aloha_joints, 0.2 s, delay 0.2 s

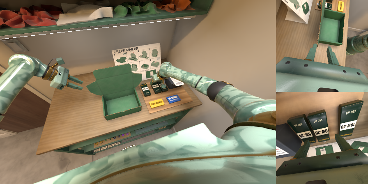R joints 45 41 -56 76 69 -75 -129, 549 -326 941, 34 -1 -94, 1 100 -1, 85. L joints 59 38 -50 75 123 -100 -36, 532 195 1107, 1 -59 -81, -100 4 -4, 35. Torso joints 486. Base. Camera 97 -22 1515, 57 -18 -80, -30 -95 0
[1.029, 0.666, -0.865, 1.314, 2.146, -1.744, -0.627, 0.32, 0.786, 0.724, -0.981, 1.330, 1.196, -1.315, -2.245, 0.77, 0.486, 0.000, 0.000, 0.000]

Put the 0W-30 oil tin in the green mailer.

[1.034, 0.656, -0.858, 1.281, 2.160, -1.734, -0.611, 0.32, 0.786, 0.723, -0.981, 1.330, 1.196, -1.315, -2.245, 0.77, 0.486, 0.000, 0.000, 0.000]
